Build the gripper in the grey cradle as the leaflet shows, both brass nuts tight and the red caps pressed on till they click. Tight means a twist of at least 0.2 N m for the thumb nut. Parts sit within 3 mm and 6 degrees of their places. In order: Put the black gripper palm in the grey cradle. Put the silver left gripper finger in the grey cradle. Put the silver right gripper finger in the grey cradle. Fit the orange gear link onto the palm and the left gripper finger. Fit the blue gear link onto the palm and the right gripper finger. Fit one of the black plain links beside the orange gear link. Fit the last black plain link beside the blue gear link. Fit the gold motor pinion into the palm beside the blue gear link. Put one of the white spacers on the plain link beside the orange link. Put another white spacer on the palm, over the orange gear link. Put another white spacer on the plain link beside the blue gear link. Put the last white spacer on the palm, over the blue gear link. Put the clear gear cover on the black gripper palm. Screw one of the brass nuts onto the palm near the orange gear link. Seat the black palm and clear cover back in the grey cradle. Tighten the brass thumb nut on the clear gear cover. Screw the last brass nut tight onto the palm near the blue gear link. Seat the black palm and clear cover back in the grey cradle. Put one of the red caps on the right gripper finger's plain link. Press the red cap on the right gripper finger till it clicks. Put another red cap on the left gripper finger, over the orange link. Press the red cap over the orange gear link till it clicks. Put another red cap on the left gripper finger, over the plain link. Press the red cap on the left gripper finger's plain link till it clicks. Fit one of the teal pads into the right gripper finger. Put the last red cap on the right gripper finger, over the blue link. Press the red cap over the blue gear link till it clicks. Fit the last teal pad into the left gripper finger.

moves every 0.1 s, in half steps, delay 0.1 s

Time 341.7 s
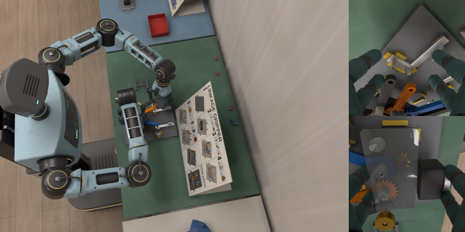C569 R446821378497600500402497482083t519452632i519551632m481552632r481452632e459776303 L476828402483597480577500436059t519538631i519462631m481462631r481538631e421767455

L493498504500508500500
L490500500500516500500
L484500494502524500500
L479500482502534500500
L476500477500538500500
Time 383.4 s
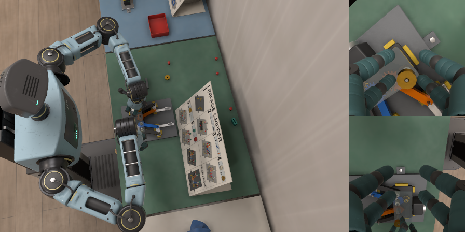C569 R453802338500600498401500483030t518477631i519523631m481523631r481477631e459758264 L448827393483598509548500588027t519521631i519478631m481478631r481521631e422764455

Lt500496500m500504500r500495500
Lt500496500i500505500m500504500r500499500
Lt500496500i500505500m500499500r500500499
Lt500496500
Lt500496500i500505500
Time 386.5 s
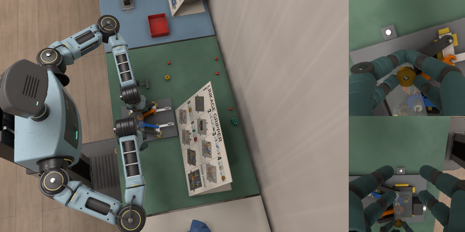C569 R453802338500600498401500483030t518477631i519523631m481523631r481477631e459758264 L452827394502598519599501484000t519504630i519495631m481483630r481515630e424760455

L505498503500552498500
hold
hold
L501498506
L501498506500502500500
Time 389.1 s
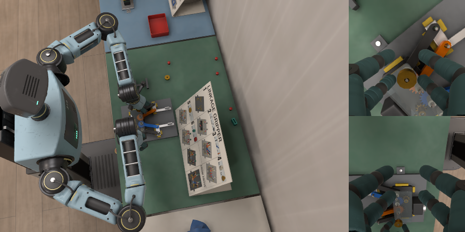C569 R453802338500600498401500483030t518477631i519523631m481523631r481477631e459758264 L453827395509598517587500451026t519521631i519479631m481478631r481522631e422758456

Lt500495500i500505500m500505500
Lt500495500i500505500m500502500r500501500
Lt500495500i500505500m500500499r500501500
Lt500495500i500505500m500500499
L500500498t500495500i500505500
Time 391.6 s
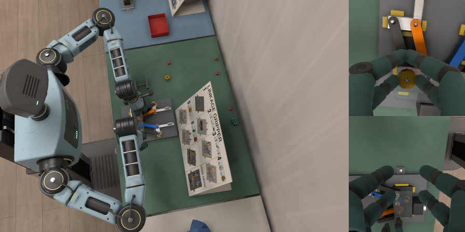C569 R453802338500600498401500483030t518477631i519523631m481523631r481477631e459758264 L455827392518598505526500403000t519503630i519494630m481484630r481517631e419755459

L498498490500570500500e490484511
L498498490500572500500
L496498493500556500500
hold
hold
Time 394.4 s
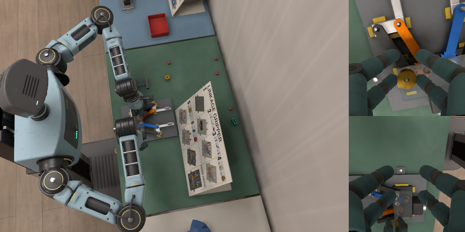C569 R453801338500600498401500483030t518477631i519523631m481523631r481477631e459758264 L455827391519598499494500400018t519518631i519484631m481481632r481520632e418754460

Lt500496500i500505500r500501499
Lt500496501i500505500
Lt500496500i500505500m500499500
Lt500495500i500505500
Lt500495500i500505500
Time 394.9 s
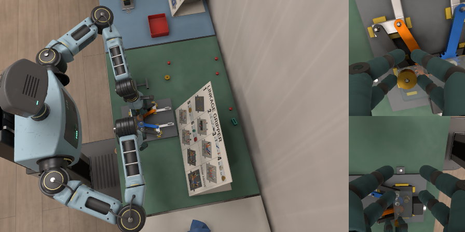C569 R453802338500600498401500483030t518477631i519523631m481523631r481477631e459758264 L455827391519598499494500400004t519512631i519491631m481480631r481521631e418754460

Lt500495500i500504500r500501500
L498500500500502498500t500495500i500503500
L498500499500506500500t500495498i500509496m500509498r500491498
L497500497500518500500t500487493i500521488m500522492r500478492
L497498495500530500500t500498499i500502499m500501500r500501500
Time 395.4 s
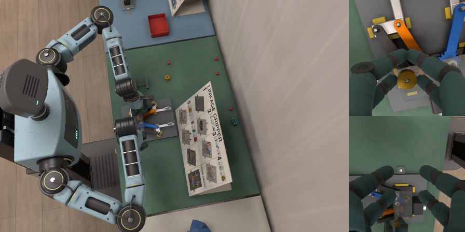C569 R453802338500600498401500483030t518477631i519523631m481523631r481477631e459758264 L455827391519598499492500400000t519506631i519494631m481481631r481520631e418754461

L496498493500552500500t500491496i500514493m500512496r500489496
L496498493500564500500t500483491i500526484m500524489r500476489
L496500493500554500500t500476486i500534475m500534481r500466482
hold
Lt500478486
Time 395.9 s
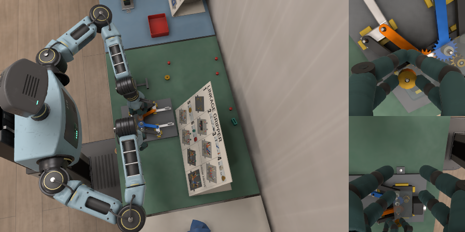C569 R453802338500600498401500483030t518477631i519523631m481523631r481477631e459758264 L455827390517598493461500408000t519505630i519495631m481483630r481517630e417753462

L498498499
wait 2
Lt500479487i500533476m500531482r500469483
Lt500488492i500522485m500523489r500477489
Lt500506499i500499497m500506498r500494498
Lt500519501i500482500m500493501r500507501
Lt500518501i500479501m500491501r500509501
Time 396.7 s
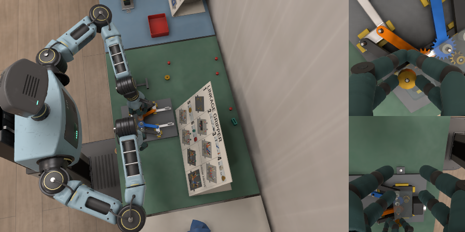C569 R453802338500600498401500483030t518477631i519523631m481523631r481477631e459758264 L455827390517598492458500409000t519506630i519495630m481483630r481518630e417753462

Lt500514502m500490501r500509501
Lt500506500m500494500r500505500
Lm500498500r500501500
Lt500501500
Lm500501500
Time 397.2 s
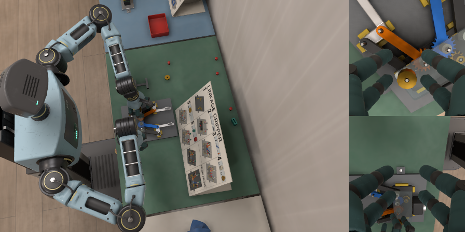C569 R453802338500600498401500483030t518477631i519523631m481523631r481477631e459758264 L455827390517598492458500409034t519525631i519475631m481473631r481526631e417753462

hold
hold
hold
hold
hold
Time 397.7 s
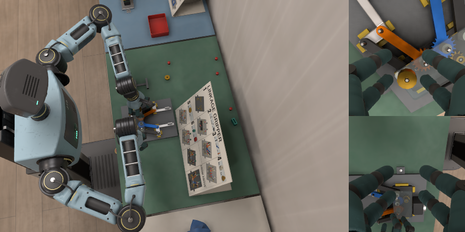C569 R453802338500600498401500483030t518477631i519523631m481523631r481477631e459758264 L455827390517598492458500409035t519526631i519474631m481474631r481526631e417753462

hold
hold
hold
hold
hold
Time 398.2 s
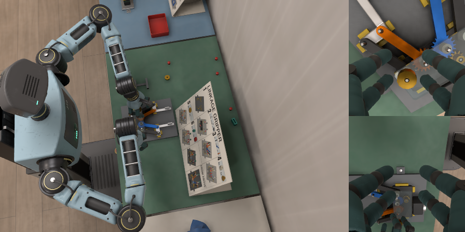C569 R453802338500600498401500483030t518477631i519523631m481523631r481477631e459758264 L455827390517598492458500409035t519526631i519474631m481474631r481526631e417753462

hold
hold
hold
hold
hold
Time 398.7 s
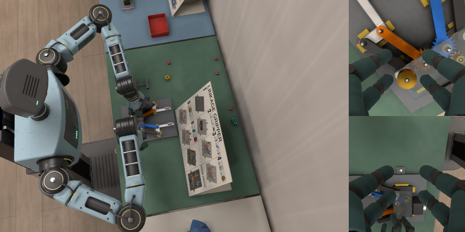C569 R453802338500600498401500483030t518477631i519523631m481523631r481477631e459758264 L455827390517598492458500409035t519526631i519474631m481474631r481526631e417753462

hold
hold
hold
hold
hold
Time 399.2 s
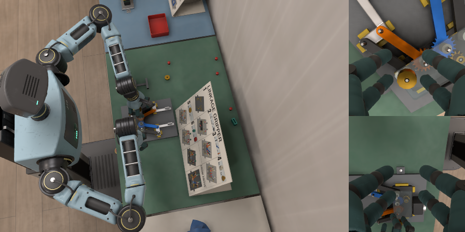C569 R453802338500600498401500483030t518477631i519523631m481523631r481477631e459758264 L455827390517598492458500409035t519526631i519474631m481474631r481526631e417753462

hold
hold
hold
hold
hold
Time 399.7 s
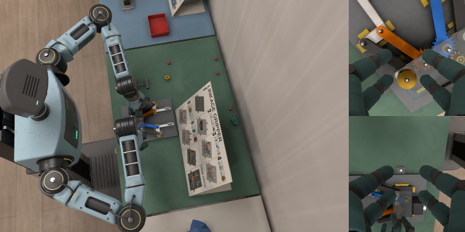C569 R453802338500600498401500483030t518477631i519523631m481523631r481477631e459758264 L455827390517598492458500409035t519526631i519474631m481474631r481526631e417753462

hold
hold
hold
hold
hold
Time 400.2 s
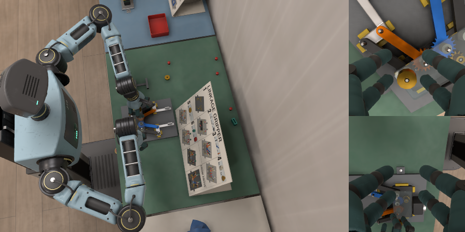C569 R453802338500600498401500483030t518477631i519523631m481523631r481477631e459758264 L455827390517598492458500409035t519526631i519474631m481474631r481526631e417753462

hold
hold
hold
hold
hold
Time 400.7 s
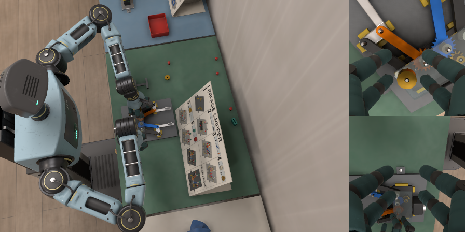C569 R453802338500600498401500483030t518477631i519523631m481523631r481477631e459758264 L455827390517598492458500409035t519526631i519474631m481474631r481526631e417753462

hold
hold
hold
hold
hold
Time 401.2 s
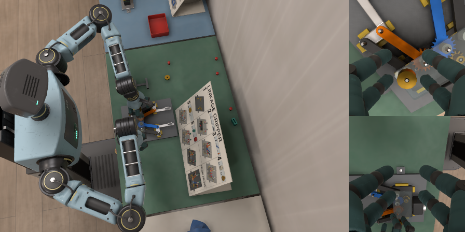C569 R453802338500600498401500483030t518477631i519523631m481523631r481477631e459758264 L455827390517598492458500409035t519526631i519474631m481474631r481526631e417753462

L497498497500522500500t500496500i500504500m500503500r500497500
L497498495500542500500t500495500i500505500m500505500r500495500
L497498497500540500500t500495500i500505500
Lt500495500i500505500m500505500r500495500
Lt500495500i500505500m500505500r500495500
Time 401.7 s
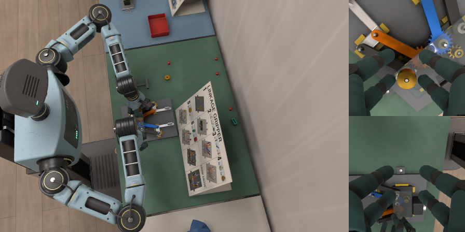C569 R453802338500600498401500483030t518477631i519523631m481523631r481477631e459758264 L454827389516598490447500416028t519522631i519478631m481477631r481523631e416753462

L498500499t500495500i500505500m500505500
Lt500495500i500505500m500505500r500501500
Lt500495500i500505500m500499500r500501500
Lt500495500i500505500m500499500
Lt500495500i500505500
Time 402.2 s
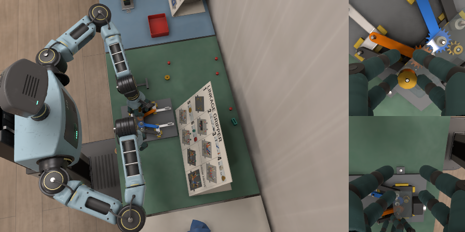C569 R453802338500600498401500483030t518477631i519523631m481523631r481477631e459758264 L454827389515598489440500420014t519514631i519484631m481482631r481520631e416752462

Lt500495500i500505500
Lt500495500i500505500
Lt500495500i500505500
Li500505500
L498498499500502498500t500494497i500509496m500510497r500490497
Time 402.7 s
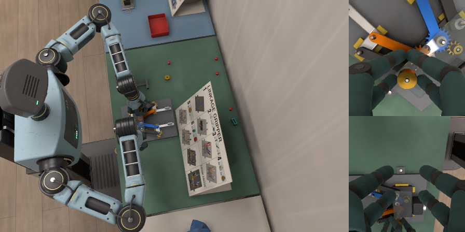C569 R453802338500600498401500483030t518477631i519523631m481523631r481477631e459758264 L454827389515598489441500420000t519506632i519492631m481480631r481520631e416752462

L498498499500506498500t500486492i500521488m500523490r500477491
L498498499500518500500t500479487i500531479m500534482r500467483
L495498497500532500500t500478485i500533476m500536479r500465480e500492500
L493498496500556500500t500478486
L490498494500576500500
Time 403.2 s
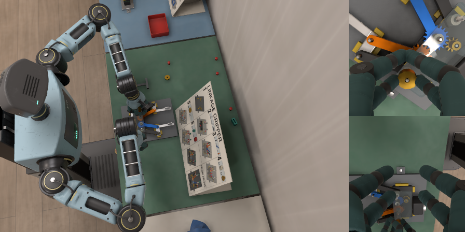C569 R453802338500600498401500483030t518477631i519523631m481523631r481477631e459758264 L454827389514598487432500427000t519503630i519494631m481484631r481517631e416752462

L488498493500590500500t500479487
L488498493500594500500
L490498494500570500500
L493498498500542500500
hold
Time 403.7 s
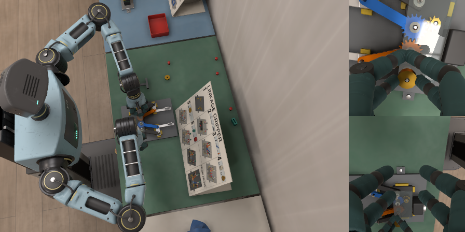C569 R453802338500600498401500483030t518477631i519523631m481523631r481477631e459758264 L452827388505598482404500472000t519503630i519494631m481484631r481518631e416751463

hold
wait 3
Li500532477m500534480r500466481
Lt500489492i500522485m500525487r500474487
Lt500507500i500499497m500507497r500492497
Lt500519501i500482500m500493500r500506500
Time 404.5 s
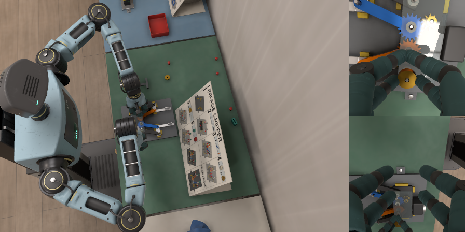C569 R453802338500600498401500483030t518477631i519523631m481523631r481477631e459758264 L452827388505598481403500476000t519505630i519494630m481484631r481518631e416751463

Lt500518501i500480501m500491500r500508500
Lt500515501i500483502m500490500r500509500
Lm500494501r500505501
Lm500498500r500502500
hold
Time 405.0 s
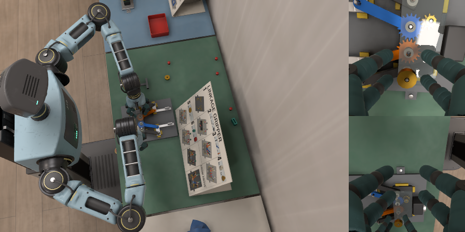C569 R453802338500600498401500483030t518477631i519523631m481523631r481477631e459758264 L452827388504598482403500477034t519525631i519475631m481473631r481527631e416751463

Lm500501500r500499500
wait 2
R510506489
R525516475
R552532452
R577546428 L498496499
R596556411 L500486498
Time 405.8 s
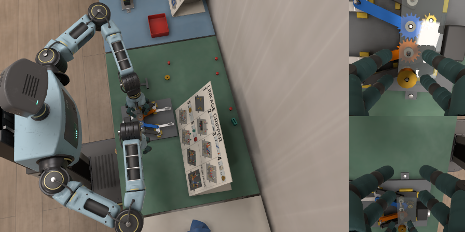C569 R458805334500600498401499483030t518477631i519523631m481523631r481477631e457759261 L452827388504598481403500477034t519525631i519475631m481474631r481526631e416751463

R602560405 L500476502500494500500
R585552419 L511472520500476500500
R562538442499500496500 L525472541500452500500e475482516
R535522467 L548480577500420500500
R517510484 L567490607500394500500
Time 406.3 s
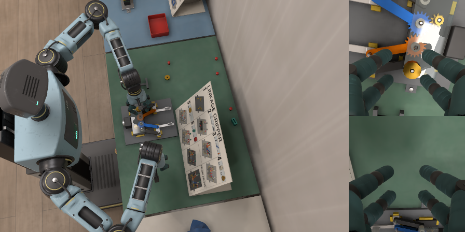C569 R475815319499600498401499483030t518477631i519523631m481523631r481477631e449761248 L455823391507598482407500462034t519525631i519475631m481474631r481526631e414749464

L584496632500376500500
L596498647500368500500
L600498655502364500500
L600500657502362500500e498500500
L594506648504364499500e517500492
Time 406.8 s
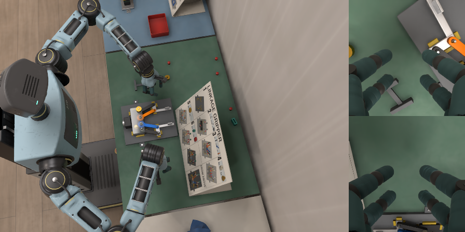C569 R476816317501600498401500483030t518477631i519523631m481523631r481477631e448761247 L473822418517598493467499405034t519525631i519475631m481474631r481526631e406749469

L586512633503370497500e529500485
L566520603503394497500
L546526571503422497500
L525522541501454498500
L511514520501476498500
